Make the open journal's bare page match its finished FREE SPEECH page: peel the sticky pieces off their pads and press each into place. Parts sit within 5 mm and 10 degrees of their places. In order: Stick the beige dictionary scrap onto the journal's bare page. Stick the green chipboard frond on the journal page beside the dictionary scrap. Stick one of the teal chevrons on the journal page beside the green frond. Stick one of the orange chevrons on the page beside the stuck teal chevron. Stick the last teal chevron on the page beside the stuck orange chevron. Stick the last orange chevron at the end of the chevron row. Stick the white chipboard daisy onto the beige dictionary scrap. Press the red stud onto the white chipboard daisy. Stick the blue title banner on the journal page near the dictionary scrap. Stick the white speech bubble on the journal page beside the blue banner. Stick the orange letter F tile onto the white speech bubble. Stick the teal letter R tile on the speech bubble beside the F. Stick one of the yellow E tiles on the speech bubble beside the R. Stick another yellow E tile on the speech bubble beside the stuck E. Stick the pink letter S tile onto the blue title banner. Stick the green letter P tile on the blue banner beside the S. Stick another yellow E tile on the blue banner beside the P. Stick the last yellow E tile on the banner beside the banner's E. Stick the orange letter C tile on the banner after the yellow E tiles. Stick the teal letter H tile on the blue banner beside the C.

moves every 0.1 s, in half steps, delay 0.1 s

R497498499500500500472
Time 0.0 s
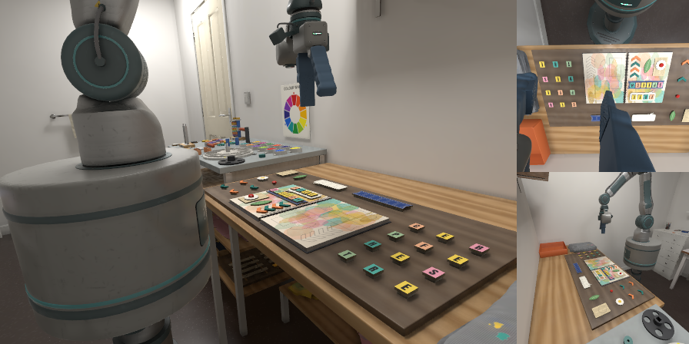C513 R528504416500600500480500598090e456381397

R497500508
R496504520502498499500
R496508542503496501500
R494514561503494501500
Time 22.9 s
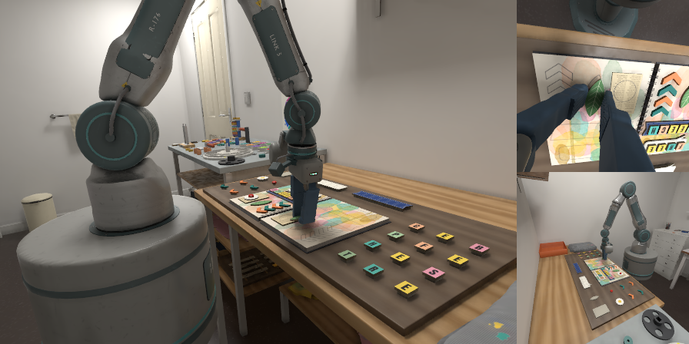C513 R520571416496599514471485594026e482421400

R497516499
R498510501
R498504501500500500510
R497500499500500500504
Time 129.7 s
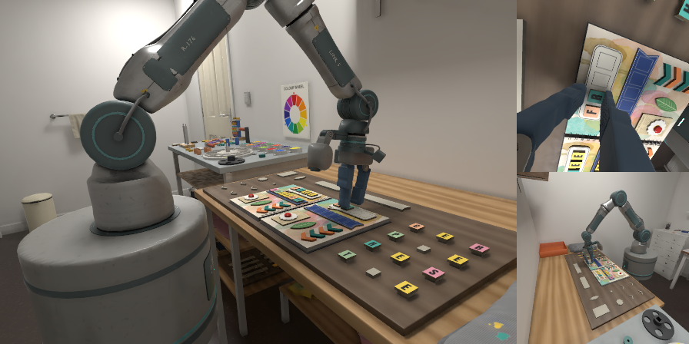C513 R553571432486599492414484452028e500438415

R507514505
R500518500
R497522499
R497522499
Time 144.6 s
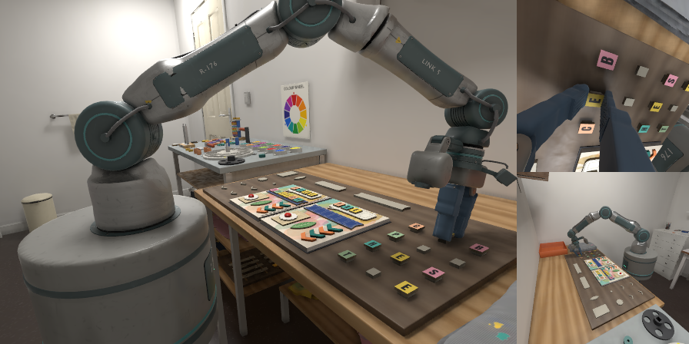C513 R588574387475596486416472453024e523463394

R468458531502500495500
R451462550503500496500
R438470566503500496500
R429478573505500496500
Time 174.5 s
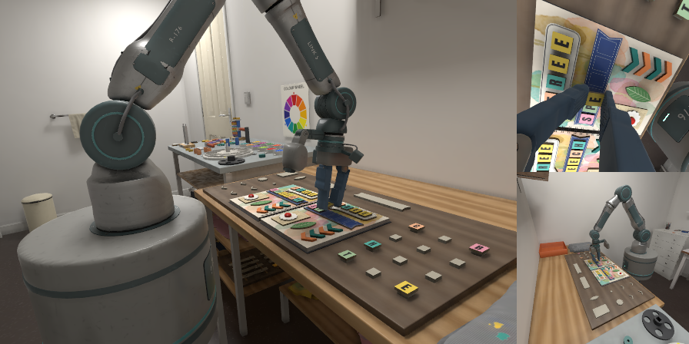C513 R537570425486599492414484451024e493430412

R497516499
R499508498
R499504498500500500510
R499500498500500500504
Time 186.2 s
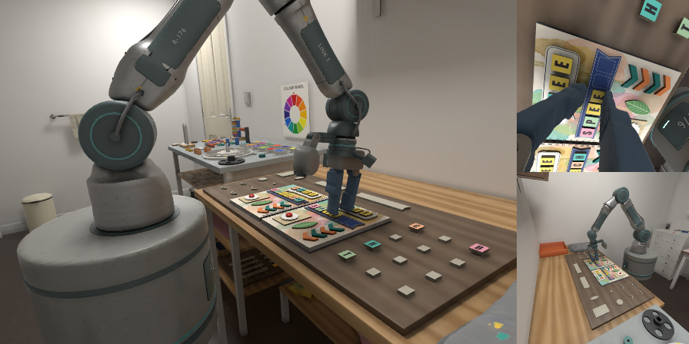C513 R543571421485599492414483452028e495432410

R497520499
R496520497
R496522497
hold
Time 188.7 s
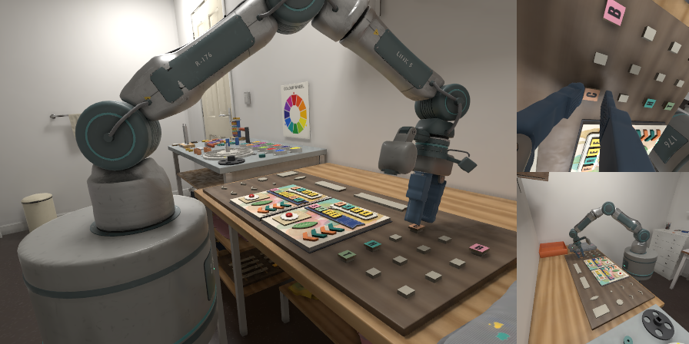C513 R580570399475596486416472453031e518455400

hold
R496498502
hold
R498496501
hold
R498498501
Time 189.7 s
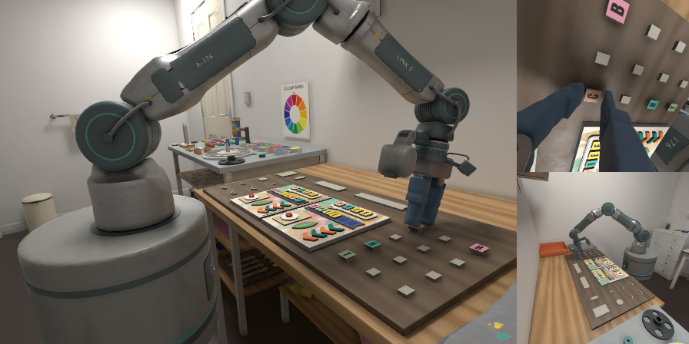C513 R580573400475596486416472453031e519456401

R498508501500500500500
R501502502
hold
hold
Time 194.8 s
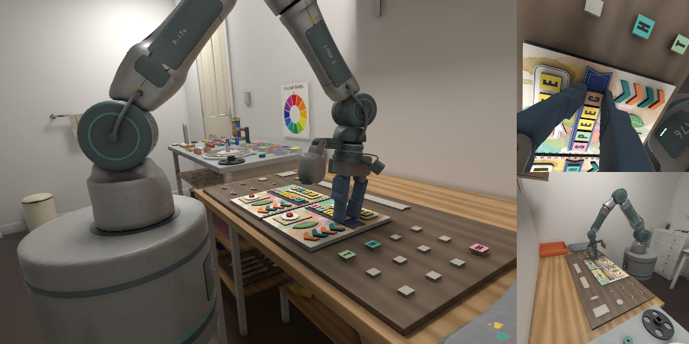C513 R544573414486599493414484451028e498433406

hold
R497490499
R500482500
R511482508
R523490515
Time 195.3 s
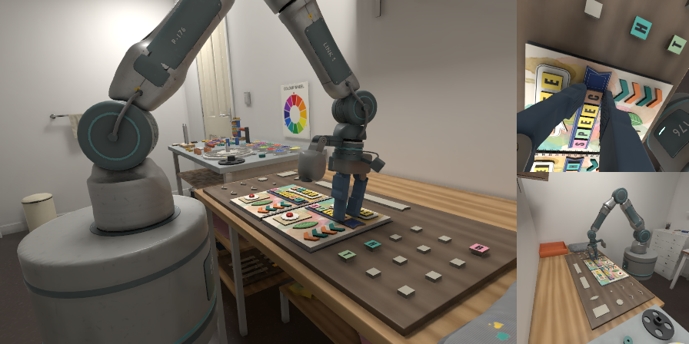C513 R544571414486599493414484451028e497432406

R518502514
R507512505
R497520499
R499520498
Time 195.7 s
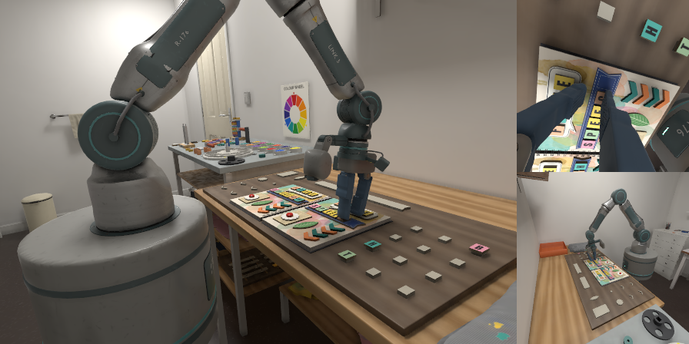C513 R547572416485599493414484451028e499434407

R499522498
hold
hold
R499492498
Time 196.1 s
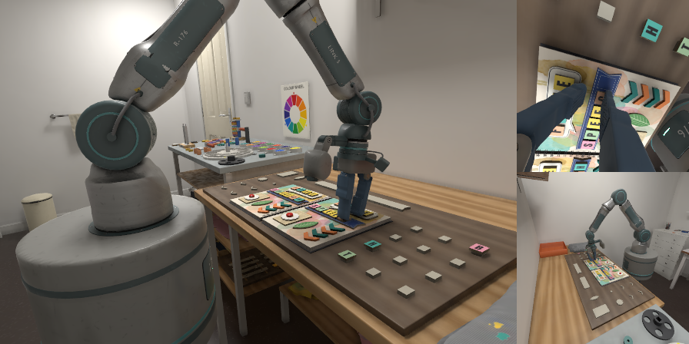C513 R547572416485599493414484451028e499435407

R497466495500500500503
R498454479
R498458459498500501500
R503476429495500504500
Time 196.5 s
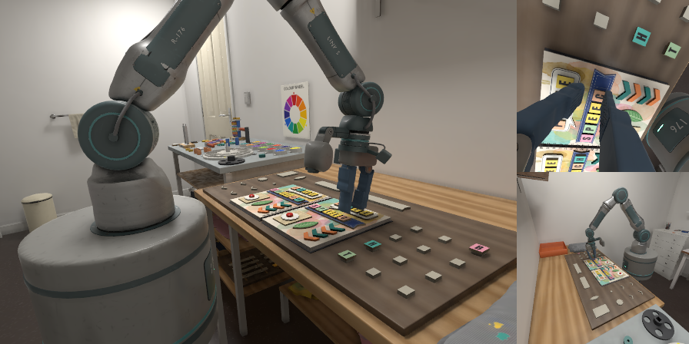C513 R548566412485599492414483451031e495431404

R507492410495500507500
R506506399495502509500
R506512402495502509500
R504518416495502507500
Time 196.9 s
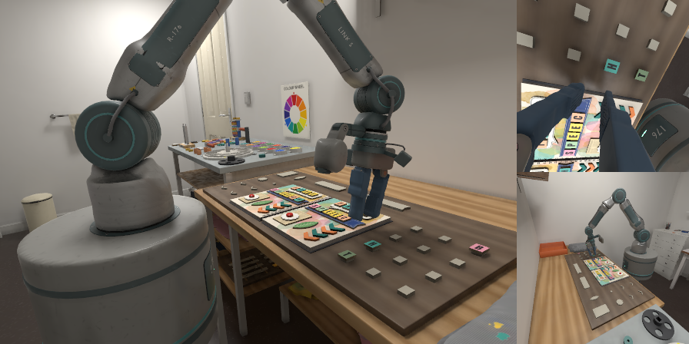C513 R549566393479597490415477452031e499433396

R502518437494500505500
R500516460495500504500
R500512478
R498506492498500501500
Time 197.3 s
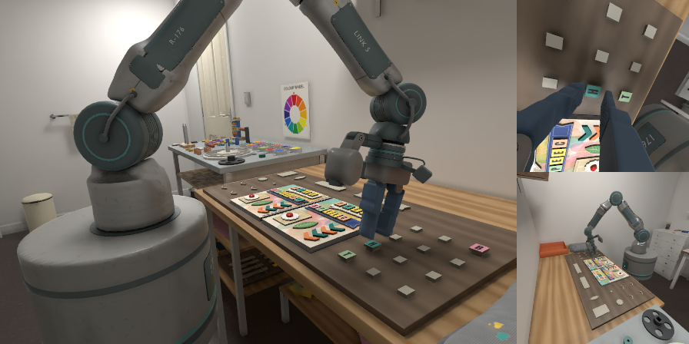C513 R550570383475596488416472453031e503436391

hold
hold
R498498501
hold
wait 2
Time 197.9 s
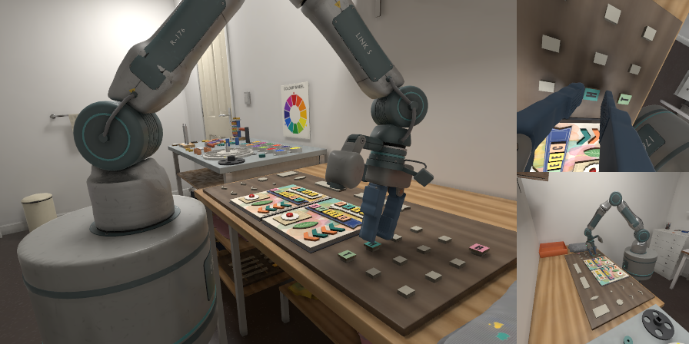C513 R550570383475596487416472453031e503436391

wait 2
R499508503498500501500
R497518504
R497522504
R498518501
R498510501
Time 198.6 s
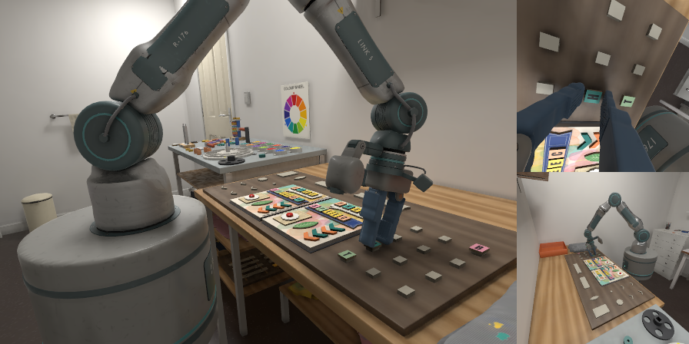C513 R550573383475596486416471454031e505438392

R501502502
hold
R498498501
R498498501500498500489
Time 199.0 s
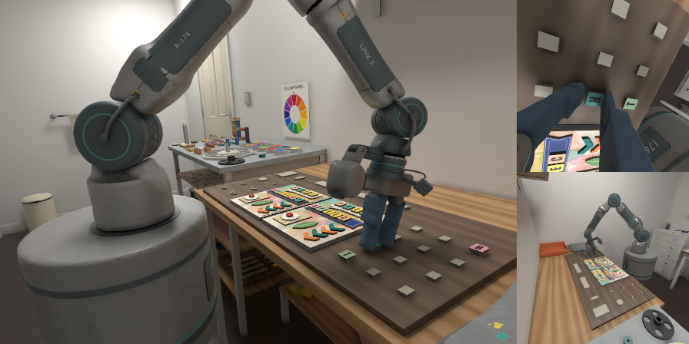C513 R550575383475596486416471454031e506439392

hold
hold
hold
hold
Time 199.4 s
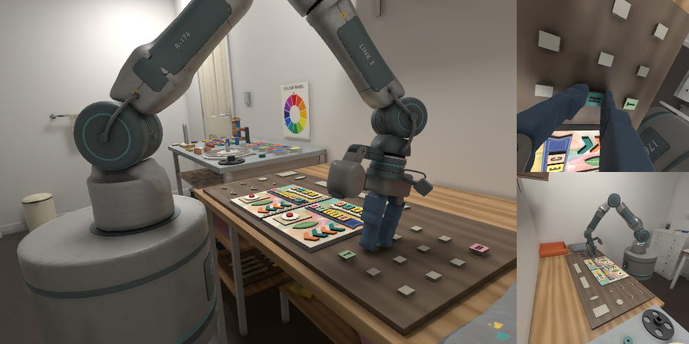C513 R550575383475596486417471453024e506439392

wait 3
R501496502
R502494504
R503486505501500497500
R500476509
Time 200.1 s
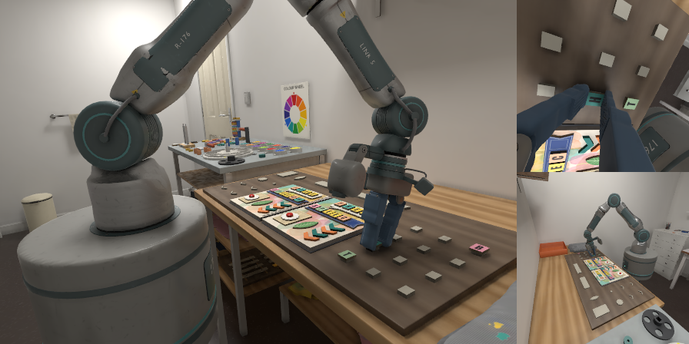C513 R550575384475596486417471453024e506439392

R496462524502500495500
R492456544503500492500
R488462572505498491500
R486476591505498493500
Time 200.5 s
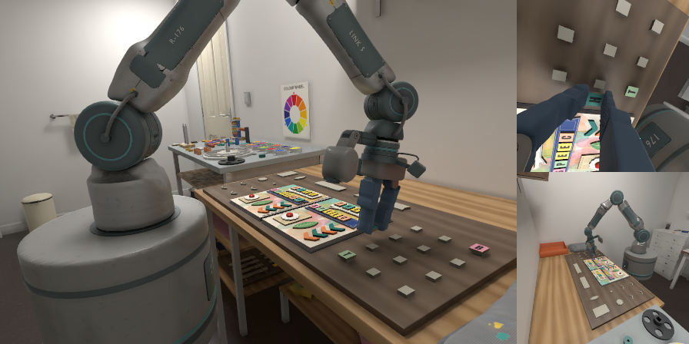C513 R549567392480597488415477452024e499433396

R487492588505498493500
R490506571505500493500
R493512546506500495500
R496512524505500496500
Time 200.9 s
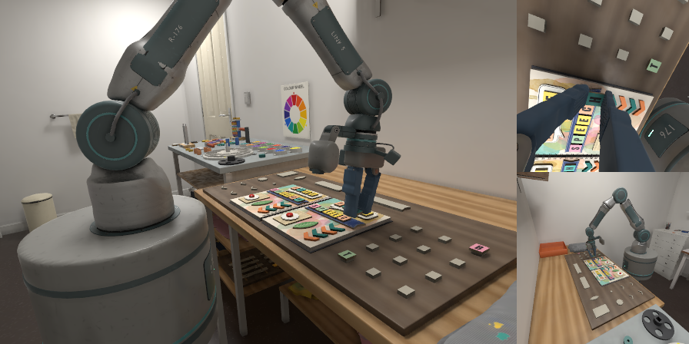C513 R548567406485598490415482451024e497431402

R497506508
hold
hold
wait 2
R497508499
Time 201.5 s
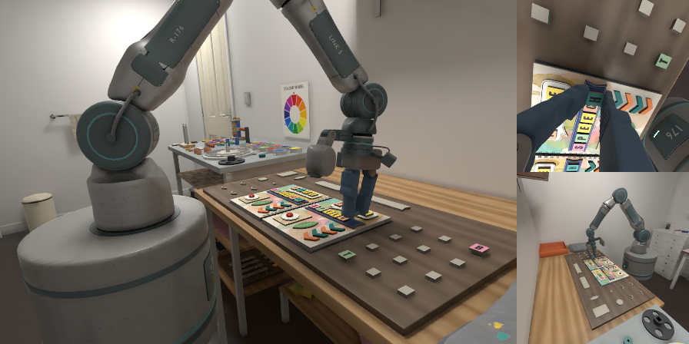C513 R548568408486599492415484451024e497432403

R496518497
R496522497
R499518498
R498510501
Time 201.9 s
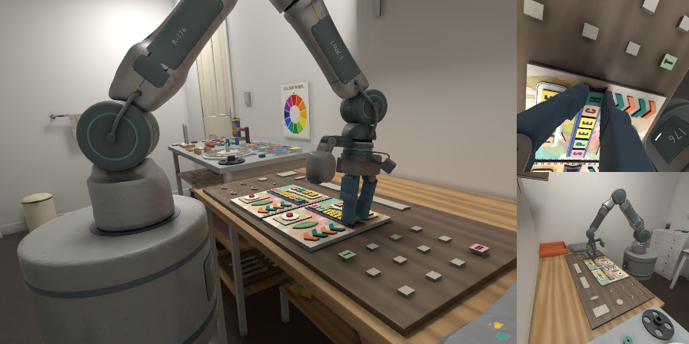C513 R548572408486599492415483451024e499433403

R500504500500500500510
R498498501500500500504
hold
R497498499
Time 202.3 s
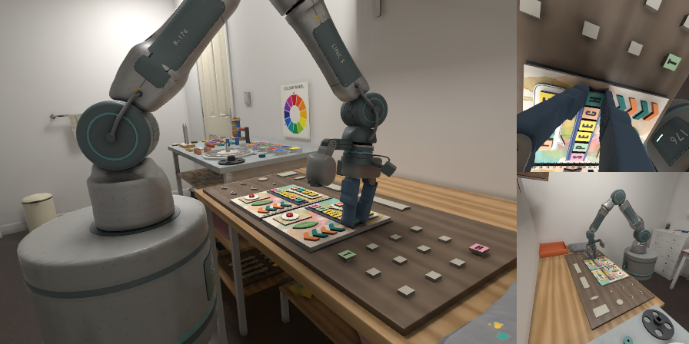C513 R548573408485599492415483451026e500434403

hold
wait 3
R499490498
R500484500
R511482508
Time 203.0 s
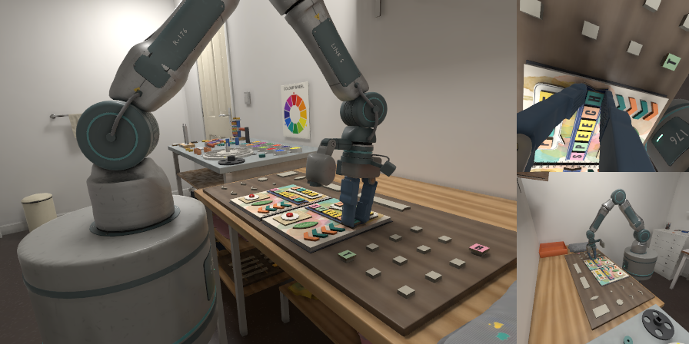C513 R548573408486599492415483451028e499434403

R521490516
R518504514
R507514505
R498518501
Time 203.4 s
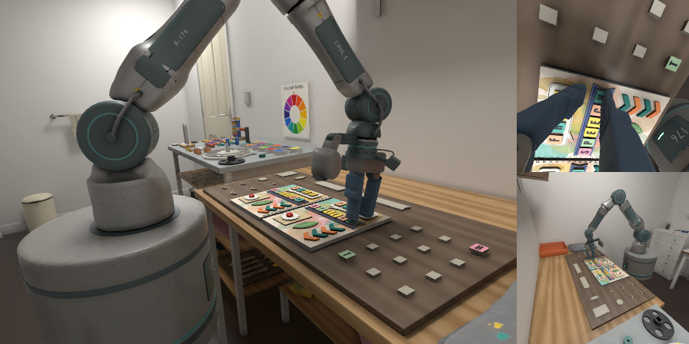C513 R551571410486599491415483451028e500435404

R497520499
R497522499
hold
hold
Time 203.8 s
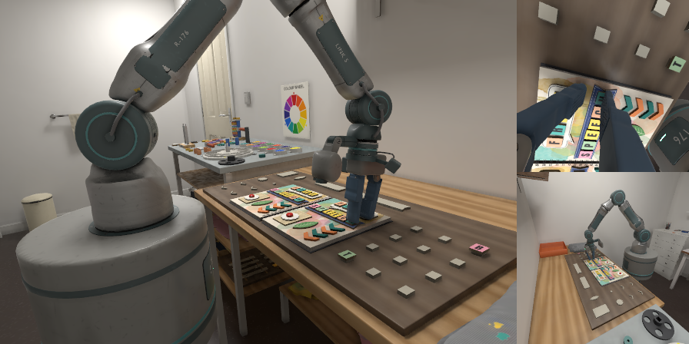C513 R551572410486599492415483451028e501436405

R497494499
R497466499502500499532
R492442497
R481432494502500495500
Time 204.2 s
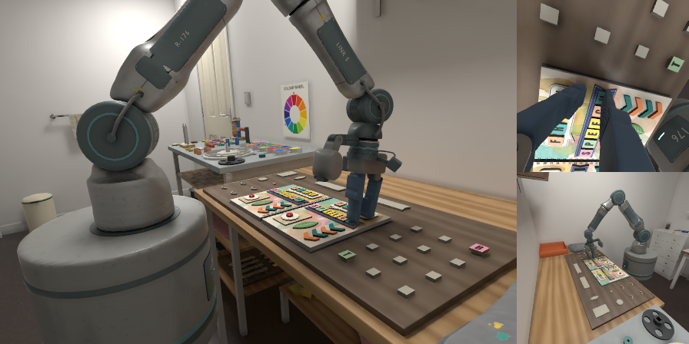C513 R551570410485599492415483451028e500434404

R463430487504500494500
R445428478505500491500
R428434471505502491500
R415446468505502491500
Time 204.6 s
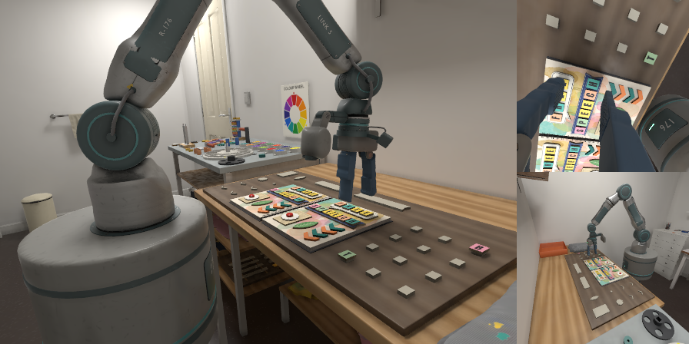C513 R545556408490599494414488450060e486424401

R410458466504500494500
R409466464504500494500
R417474467504502494500
R429482472504502494500
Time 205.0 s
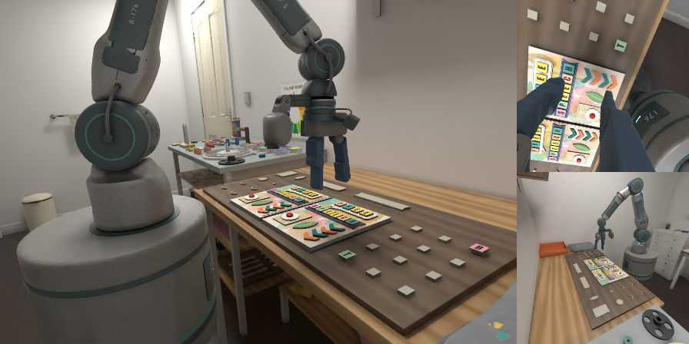C513 R527547401496600497413495450060e465414395

R448490481503500496500
R464494486501500497500
R483496493
R493498499500500500500
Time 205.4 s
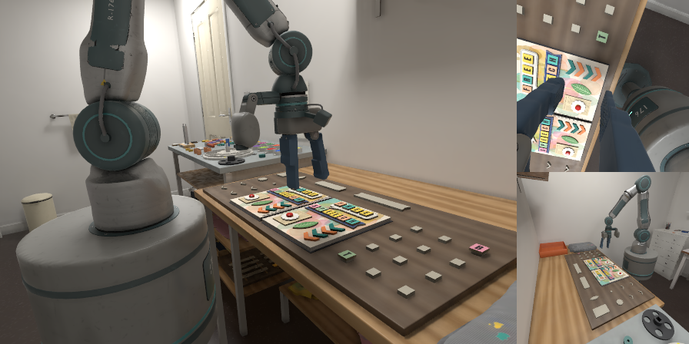C513 R516545397500600500413500451060e452410393

hold
R498498501
hold
hold
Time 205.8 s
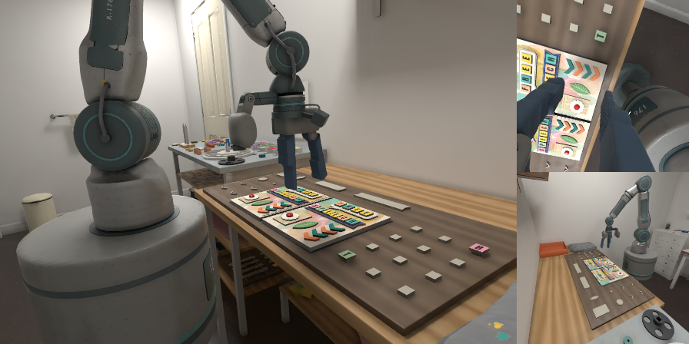C513 R515545396500600500413500451060e451410393

hold
hold
hold
hold
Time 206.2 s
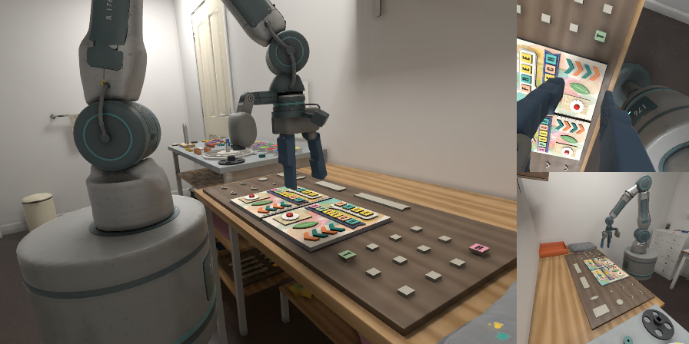C513 R515545396500600500413500451060e451410392

hold
hold
hold
hold
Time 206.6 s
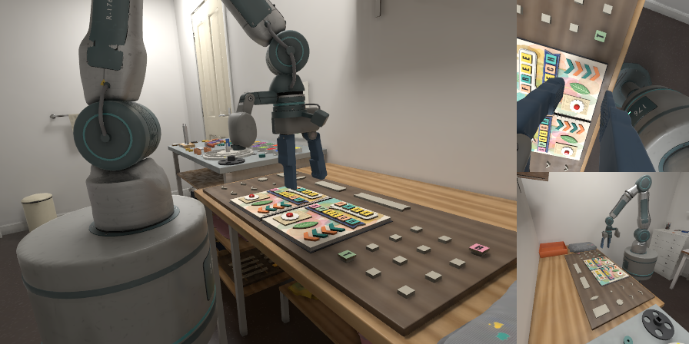C513 R515545396500600500413500451060e451410392

done
